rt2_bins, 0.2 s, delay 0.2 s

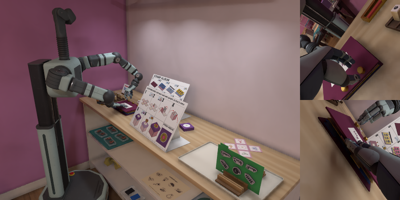R 344 201 2, 14 14 -98, 66 72 20, 41, tips 58 74 73, 29 122 79, 5 132 82, -20 125 78. L 430 375 69, 0 0 -100, 83 55 0, 27, tips 9 -21 104, 18 -61 106, 4 -61 106, -8 -34 56. Base. Camera 556 -1409 690, 3 94 -34, 100 -3 0

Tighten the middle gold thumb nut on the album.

0 128 128 128 128 128 128 173 128 128 128 128 129 126 128 128 128 128 128 128 137 114 127 130 127 169 161 129 128 128 129 129 128 129 129 128 128 128 128 128 128 128
